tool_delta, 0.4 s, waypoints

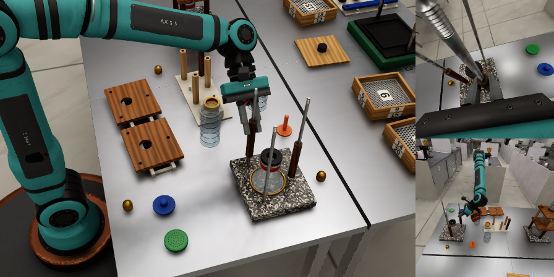R 110 827 769, 19 70 -68, -96 0 -27, 18. Base. Camera 1008, 0 75 67, 100 0 0

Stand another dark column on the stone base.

R466501533500499500490
